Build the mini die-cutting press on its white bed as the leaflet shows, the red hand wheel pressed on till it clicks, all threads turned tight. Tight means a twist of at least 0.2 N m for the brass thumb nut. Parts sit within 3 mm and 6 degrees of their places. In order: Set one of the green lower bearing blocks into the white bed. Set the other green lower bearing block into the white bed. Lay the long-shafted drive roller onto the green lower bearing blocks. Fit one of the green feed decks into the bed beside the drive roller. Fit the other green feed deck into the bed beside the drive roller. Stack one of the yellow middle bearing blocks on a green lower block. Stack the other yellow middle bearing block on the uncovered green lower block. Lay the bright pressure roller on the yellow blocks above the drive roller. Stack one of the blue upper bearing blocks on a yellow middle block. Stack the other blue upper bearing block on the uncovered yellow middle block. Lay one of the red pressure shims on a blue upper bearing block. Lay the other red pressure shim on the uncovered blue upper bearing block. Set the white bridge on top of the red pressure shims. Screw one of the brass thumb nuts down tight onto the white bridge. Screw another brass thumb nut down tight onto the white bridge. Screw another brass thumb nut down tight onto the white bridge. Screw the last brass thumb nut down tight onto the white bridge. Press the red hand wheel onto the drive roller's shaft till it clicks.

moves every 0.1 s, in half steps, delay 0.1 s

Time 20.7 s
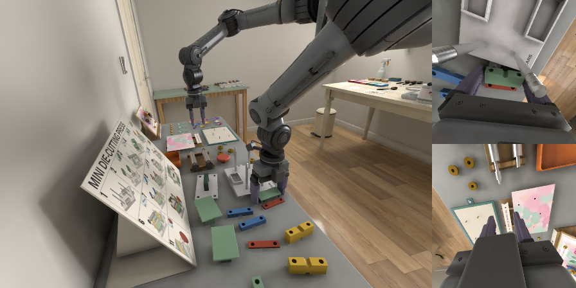C525 R473580480500600500403500474040e517474527 L537608380498600504592501540085e554490322

hold
L501498498502500501500
L505486491512500503500
L509474482523500508500
L514474471541502515500e590478392
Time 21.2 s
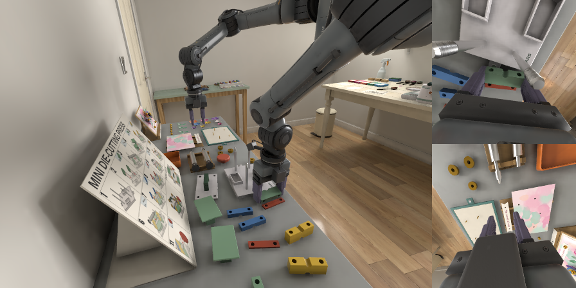C525 R473580481500600500403500474040e517474527 L537607379496600507592500540073e556489319

L520476466558502522500e631488376
L523478461569502527500e660506386
L524478457578502532500e673528412
L521484454578500534500e646546451
L519504453566500531500
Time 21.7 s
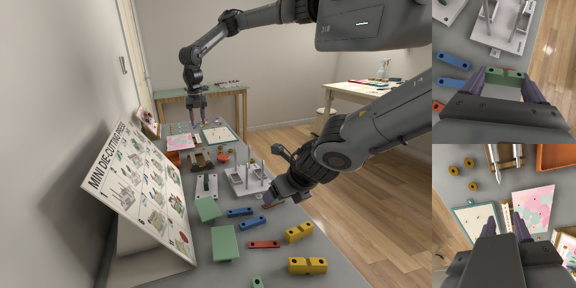C525 R473580480500600500403500474040e517474527 L543600370478578558593498538073e591489291

L513520466548500523500
L508524486524500513500
L503520497507500504500
L501510498
hold
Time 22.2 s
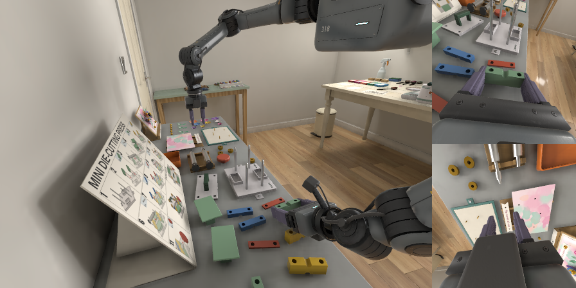C525 R473580480500600500403500474040e517474527 L546604363467547582593501537073e603501291

hold
hold
L500502500
L500504500
L500508500
L500508500
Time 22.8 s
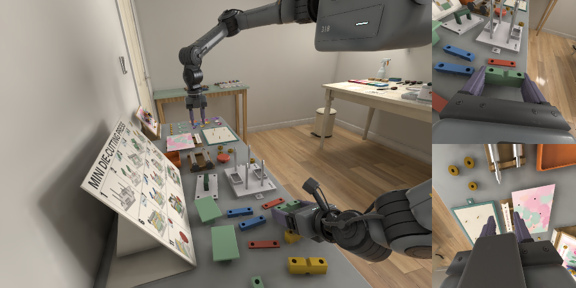C525 R473580480500600500403500474040e517474527 L546605362467547582593500537073e602501291

L500508500
L500508500
L500508500
L500500500500500500500
hold
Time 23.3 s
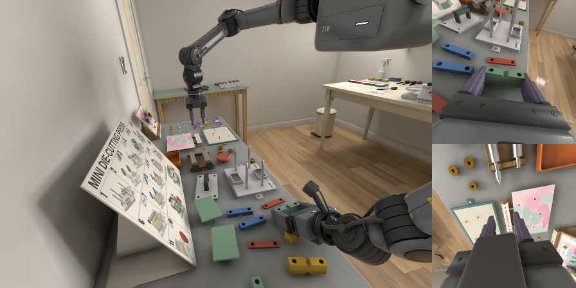C525 R473580480500600500403500474040e517474527 L546606362467546582593501537073e602503292

hold
hold
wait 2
L500500500501500498513
hold
L500500500498500499500
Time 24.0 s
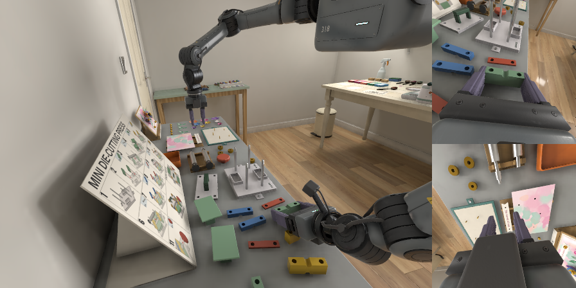C525 R473580480500600500403500474040e517474527 L546606363467547582593500537073e602502292

hold
hold
hold
hold
hold
L498498499485500494500
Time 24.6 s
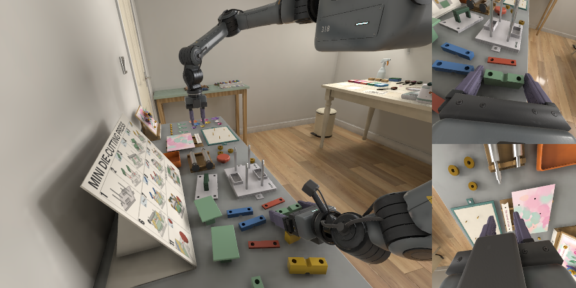C525 R473580480500600500403500474040e517474527 L546606362467547582593500537086e602502291

L498494499468500487500
L501496496455500482500e494456486
L505500495446500477500
L506500493440500475500
L502498492440500475500
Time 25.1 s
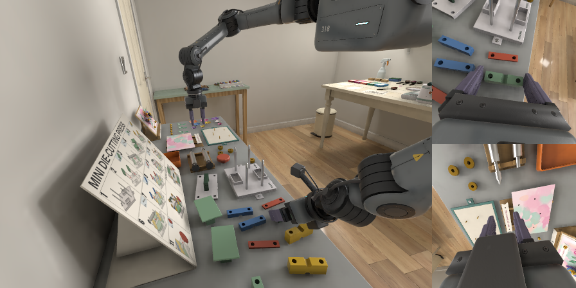C525 R474580480500600500403500474040e517474527 L546605362475574562593500537086e600493289

L502498492440500475500
L504498495440502475500
L501498498446500477500
L499500498455500482500
L500500500472500488500
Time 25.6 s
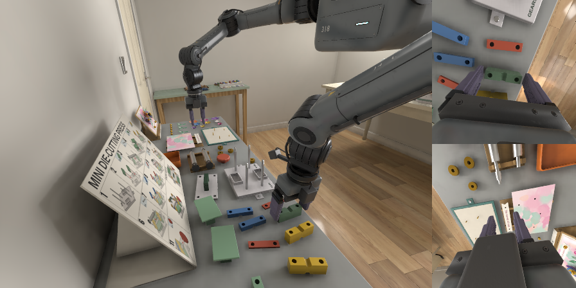C525 R473580480500600500403500474040e517474527 L547605360495599513593500537086e577489298

L499500502
hold
hold
hold
hold
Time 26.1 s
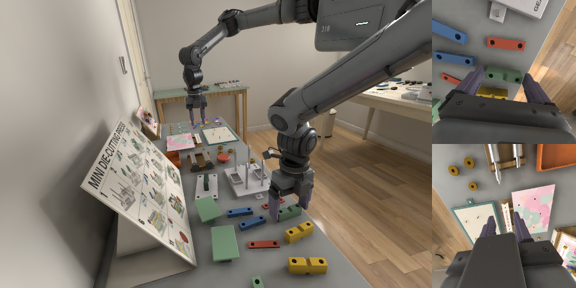C525 R473580480500600500403500474040e517474527 L547605360500600500593500537086e569489305

hold
L500500500500500500476
hold
hold
hold
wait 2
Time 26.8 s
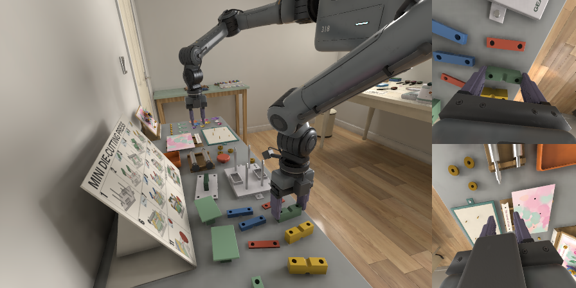C525 R473580480500600500403500474040e517474527 L547605360500600500593500537073e568489305

L500488500
L500466500
L495438509500502500500
L490412522500504500500
L481404540500504500500
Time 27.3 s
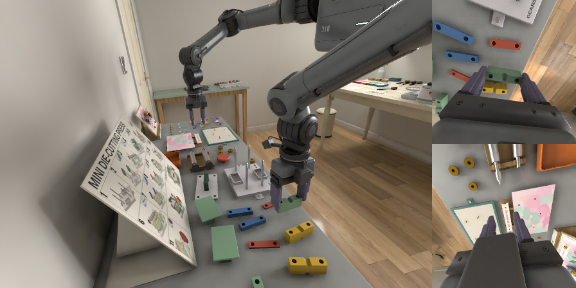C525 R474580480500600500403500474040e517474527 L546595361500600501593500536073e569485303

L472414563501504498500
L463432583499506498500
L457454596498506499500e429478578
L453472603500506500500e432488589
L453484605500506500500e439496593
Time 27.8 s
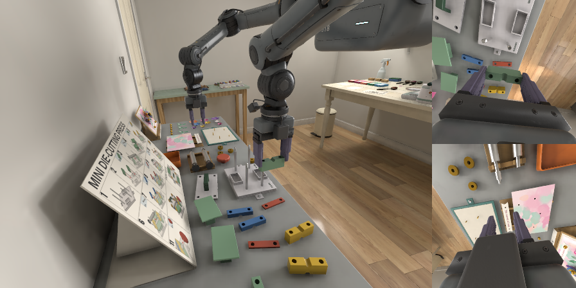C525 R473579480500600500403500474040e517474527 L537575382500600500595500531073e555475316

L453492605500506500500e445500601
L452496607501506502500
L454496599501504502500
L462498587500504500500
L472504563
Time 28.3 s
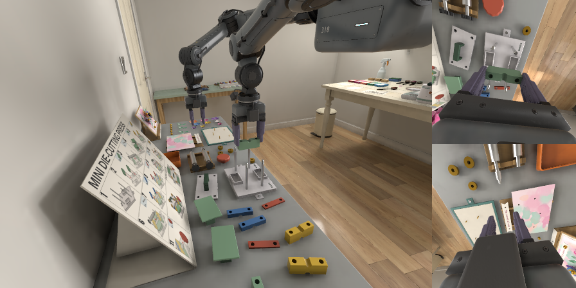C525 R473579480500600500403500474040e517475527 L524574411500600500596500527073e541475343

L484508535
L493508511
L498504501
hold
hold
hold
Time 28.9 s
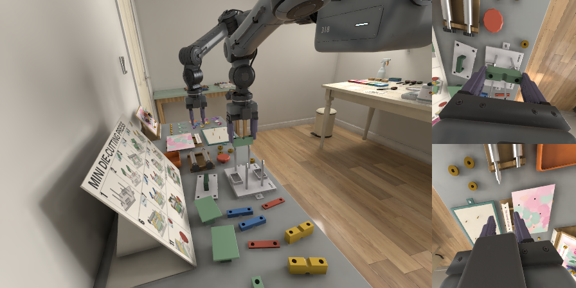C525 R473580480500600500403500474040e517475527 L521575418500600500597500526073e539477353

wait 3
L499502502
L497506503501498498500
L497510503
L499510502502500501500
L499510502
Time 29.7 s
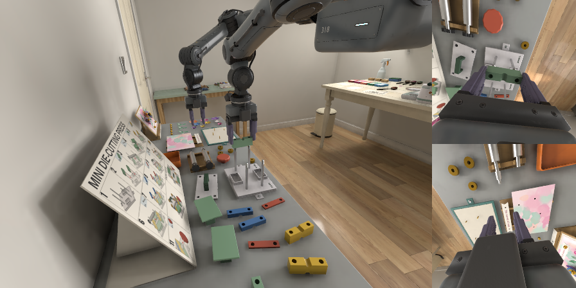C525 R473580480500600500403500474040e517475528 L520577418501600501596499527073e539478354

L500510500
L500510500
L500510500
L500510500
L500510500
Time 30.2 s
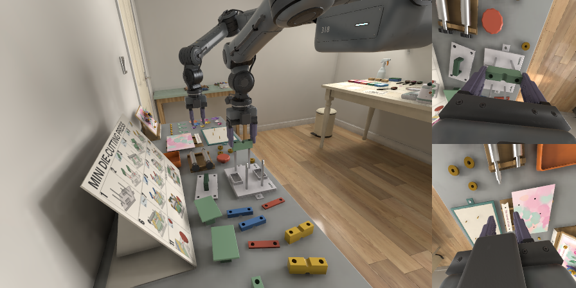C525 R473580480500600500403500474040e517475528 L520579418500600501596499526073e539480354

L500510500
L500510500
L500510500
hold
hold
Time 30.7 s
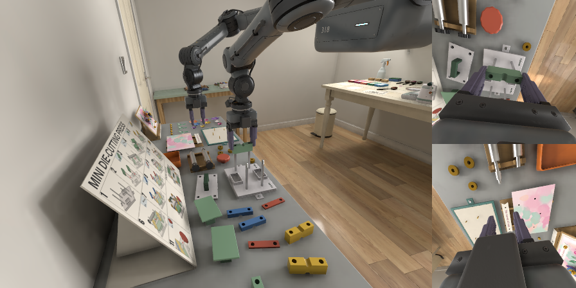C525 R473580480500600500403500474040e517475528 L520582418500600501596499526073e540481354

hold
L500516500
L500536500
L500550500
L500558500
L500560500
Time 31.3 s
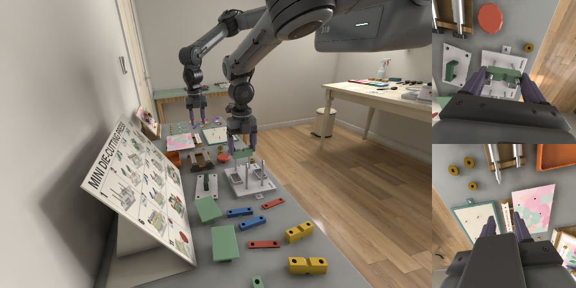C525 R473580480500600500403500474040e517475527 L520589418501600501596499526073e540485356

L500554500
L500538500
L500522500
L501510498
hold
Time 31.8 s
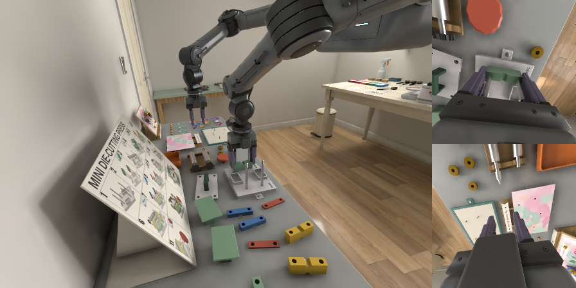C525 R473580480500600500403500474040e517475527 L520602418500600501596499526073e541493359

L500502500
hold
L500500500
hold
hold
hold
L500500500500500500513
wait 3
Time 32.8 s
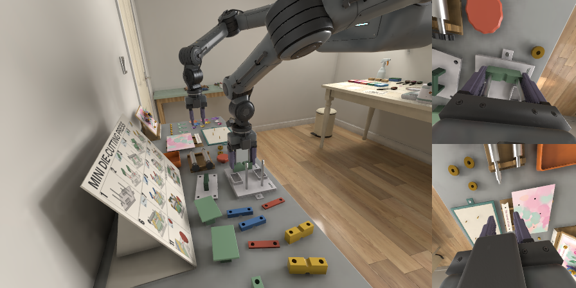C525 R473580480500600500403500474040e517475528 L520602418500600501596500526073e541493359

L500498500
R504506486 L500482500
R509514467 L501458498
R516524440 L499426487
R520532418 L499400481
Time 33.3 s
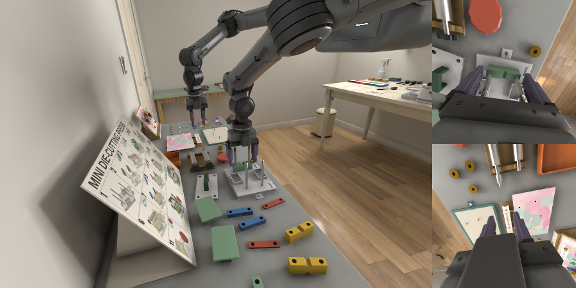C525 R474581477500600500403500474040e516476526 L520597418500600501596500526086e541490357

R523538407 L498394460
R524538405 L499400442
R526540405e481526426 L501416421499488498500
R525540409 L499436404499476498500e525440416
R518536432 L498458392500466500500e536444414
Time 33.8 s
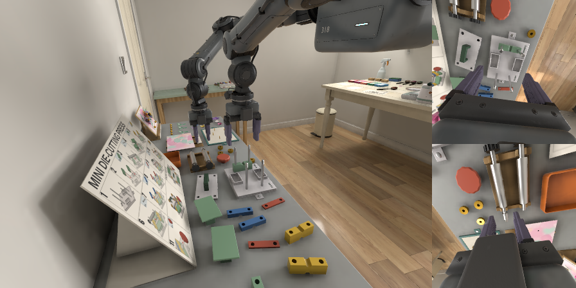C525 R481591452500600500403500474040e510484508 L520570405500600501595500530086e542473341

R512530458 L501474384500458500500
R505518483 L501488384501452498500
R504506495 L499494382501450498500
L499496382498450499500
L500498380498448499500
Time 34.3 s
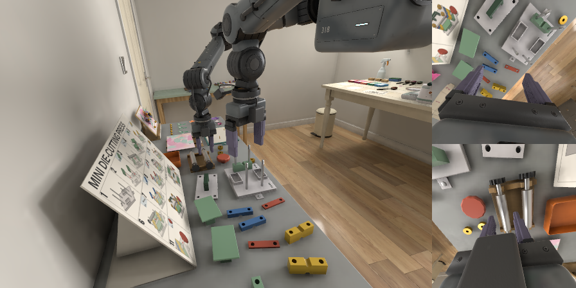C525 R484598442500600500403500474040e509488498 L520563373500600501576499565086e556466315

L497498381500446500500
L498498379500446500500e562498446
L499500382498446499500e558498454
L499506382498448499500e555500459
L501520384500450500500
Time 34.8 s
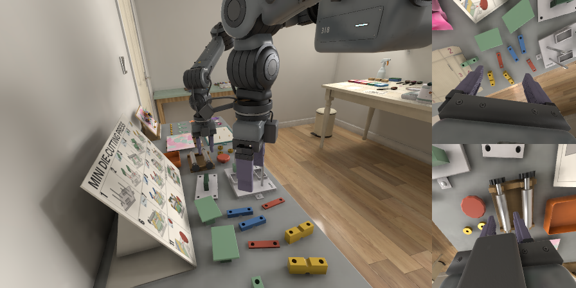C525 R484598442500600500403500474040e509488498 L520563340500600501533499594086e573466298

L499534388499452502500
L500558402498456499500
L499578419498460499500
L499596442499470502500
L500606461499484502500
